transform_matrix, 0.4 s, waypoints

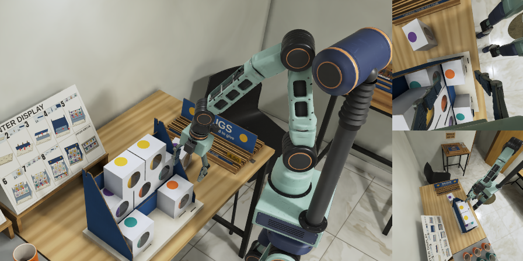R 374 65 201, 14 -4 -99, -98 16 -14, 97. Base. Camera -36 1201 1388, 25 -72 -64, -91 -40 9
matrix: -0.167 -0.976 0.139 0.374 -0.986 0.164 -0.037 0.065 0.013 -0.143 -0.990 0.201; gripper: 0.097
base: 0.000 0.000 0.000

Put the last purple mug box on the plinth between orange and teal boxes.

matrix: -0.125 -0.988 0.093 0.391 -0.992 0.123 -0.028 -0.042 0.016 -0.095 -0.995 0.198
